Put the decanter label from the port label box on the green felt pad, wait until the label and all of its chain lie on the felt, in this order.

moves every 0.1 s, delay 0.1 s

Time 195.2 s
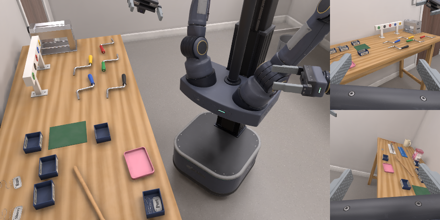C541 R487598501515511402410462481110e551584586 L584609410405508531532514594110e647579465

hold
B502500496
B506501487
B512501473
B519501459
B524502448
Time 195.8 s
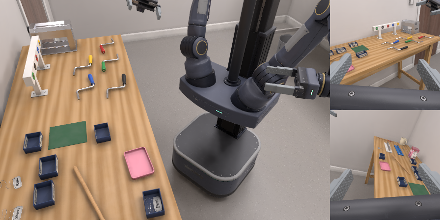C541 R484598504510511401409462486110e552584585 L577609408407508536537514592110e643579461

L499500500 B529502438
B532502432
B534501427
B535501423
B535502424
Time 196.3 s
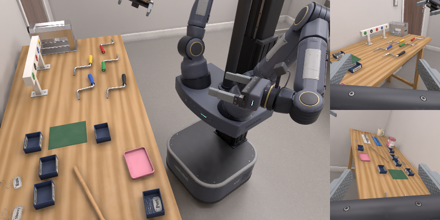C541 R471598518486511402408462509110e557584581 L538609402418508557558513580110e617579439

B534502426
B532502431
B528501440
B523501450
B517501463
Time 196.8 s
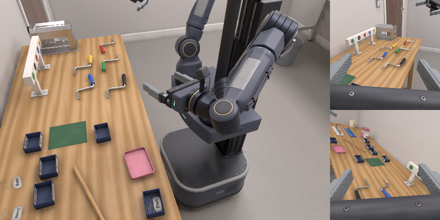C541 R462598535462512408413462531110e561584575 L498609406435508576576513564110e583579422

B512501474
B505501488
R502499501
hold
hold
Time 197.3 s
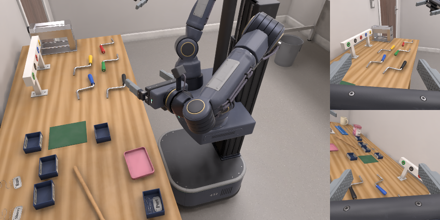C541 R462598540456511411415462537110e562584573 L489609409440508580580514559110e572579419

hold
L500501499500499499500
L496508492499496494500
L490522479497491484500
L485539462495483472500
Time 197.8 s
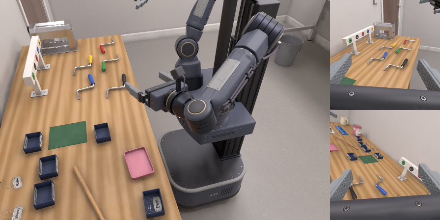C541 R462598540456511411415462537110e562584573 L488611407437512577578509562110e572579419

L487551444494474464500
L495557427492467460500
L506556413489461459500e471498501
L517548407487458462500
L525532413485461470500
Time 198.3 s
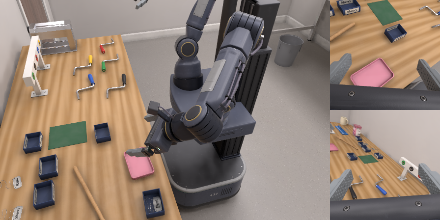C541 R461598540456511411415462537110e562584573 L485638371433566534529481594110e558578419

L529519423485465476500
L525508442487474484500
L515502466491485491500e493501501
L507500486496493496500
L502499497
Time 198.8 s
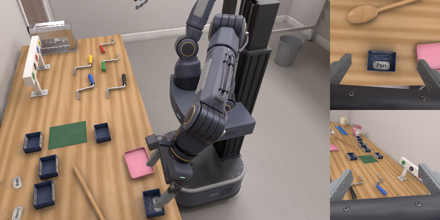C541 R461598540456511411415462537110e562584573 L496646341452587491480499598110e548579420

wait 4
L500499501
hold
hold
hold
L501502501500500500460
L501505501500500500460
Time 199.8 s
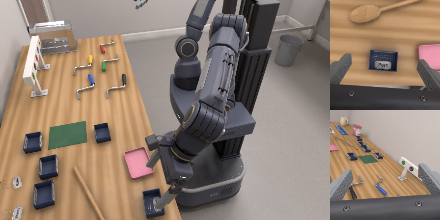C541 R461598540456511411415462537110e562584573 L496646341453588490479500598110e548579420

L500508500500500500460
L500510500
L501511500499500500460
L502511501499500500460
L501512501500500500466
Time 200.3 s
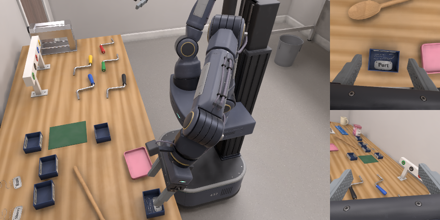C541 R461598540456511411415462536110e562584573 L496651341453588489479500598069e547579420

L500511500
L500510500
L501507501
hold
hold
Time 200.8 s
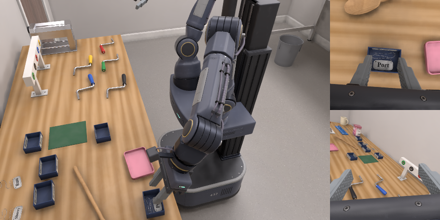C541 R461598540456511411415462537110e562584573 L497656342453588490479500598042e545579419

hold
L499505500500500498500
L499511499501500496500
L498516499501500494500
L498518500501500494500
L499517500
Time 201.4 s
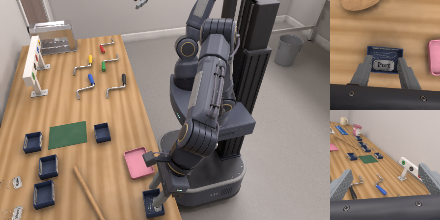C541 R461598540456511411415462537110e562584573 L496660341457590491479500598042e540581418

L501515500500500499504
L501511500
L500507501
hold
L501501500
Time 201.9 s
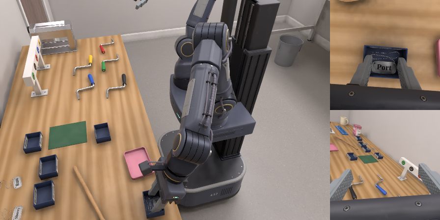C541 R461598540456511411415462537110e562584573 L496667341460591491479500598046e536583416

hold
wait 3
L501502501
L501504501
L501505500
L500505500
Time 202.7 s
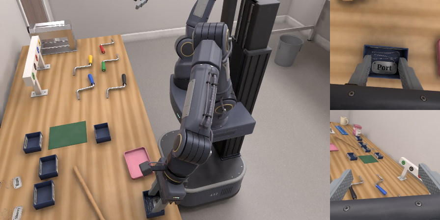C541 R461598540456511411415462537110e562584573 L496668341460591491479501598045e536583416

L500504500
L500504501
hold
L500502501500500500496
hold
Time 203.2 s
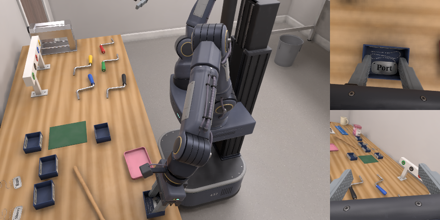C541 R461598540456511411415462537110e562584573 L496669341460591491479500598045e535583415

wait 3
L500502501500500500506
hold
hold
L500499500
L499494500
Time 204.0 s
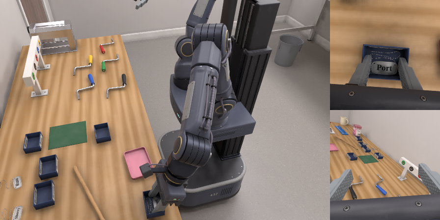C541 R461598540456511411415462537110e562584573 L496669341460591491479500598044e536583415

L498484500
L498473500
L499462500500500501500
L500454501500500503500
L501448501499501504500
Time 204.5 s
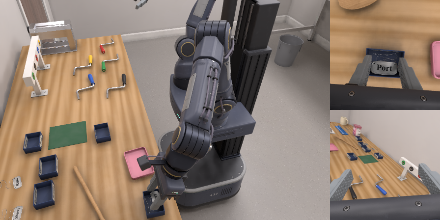C541 R461598540456511411415462537110e562584573 L495659341460591491479500598044e539581418

L501446501499501505500
L501445501499501505500e516496505
L498446503499501505500e512497504
L488451511500501504500e511497505
L478461519500501503500e509497506
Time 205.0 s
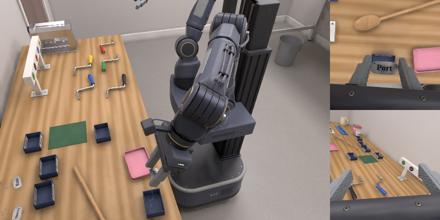C541 R461598540456511411415462537110e562584573 L495631341452587490480501598044e549578421

L467476527
L461490532500501501500
L457497535500502501500
L457499535
L457500534500501500500
